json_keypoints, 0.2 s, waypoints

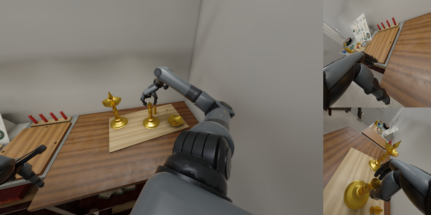R 407 -581 198, -1 0 -100, 88 47 -1, 42, tips 17 18 124, 26 76 125, 6 76 125, -13 40 66. L 606 -18 159, 0 0 -100, -100 0 0, 96, tips 17 13 122, 29 -106 123, 6 -107 125, -18 -107 121. Base. Head -65 38. Camera 87 -79 620, 33 -72 -61, -91 -42 0
{"right": {"points": [408.0, -580.8, 318.3, 379.4, -595.8, 198.7, 434.0, -566.5, 198.0], "thumb": [16.9, 17.5, 123.6], "index": [26.2, 76.0, 124.7], "middle": [5.6, 76.1, 124.5], "ring": [-13.1, 40.5, 66.1]}, "left": {"points": [605.7, -18.4, 279.0, 547.7, -18.3, 159.0, 663.7, -18.3, 159.0], "thumb": [16.9, 12.6, 122.0], "index": [29.1, -106.0, 123.5], "middle": [5.6, -106.9, 124.6], "ring": [-18.0, -107.0, 121.0]}, "base": [0.0, 0.0, 0.000], "head": [-1.135, 0.658]}

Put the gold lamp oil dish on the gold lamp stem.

{"right": {"points": [406.0, -582.0, 347.8, 377.9, -597.2, 228.2, 431.4, -567.7, 227.5], "thumb": [17.0, 18.6, 123.6], "index": [26.0, 75.0, 124.7], "middle": [5.6, 76.0, 124.5], "ring": [-13.3, 40.5, 66.0]}, "left": {"points": [605.7, -18.1, 279.4, 547.7, -18.1, 159.4, 663.7, -18.1, 159.4]}, "base": [0.0, -0.1, 0.000]}
